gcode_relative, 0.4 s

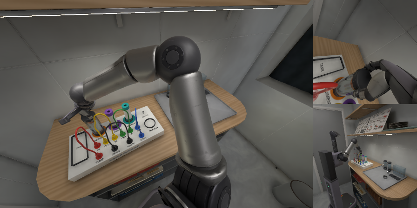R 543 -27 1030, 0 2 -100, 98 20 1, 49, tips 9 9 104, 21 70 105, 5 72 105, -8 36 47. Base. Head -43 45. Camera 112 -57 1410, 52 -48 -70, -68 -74 0

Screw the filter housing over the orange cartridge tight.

G91 G1 X0.0 Y0.0 Z0.0 A0.2 B0.0 C1.2 S34.2
M100 (thumb) 1.5 0.0 0.0
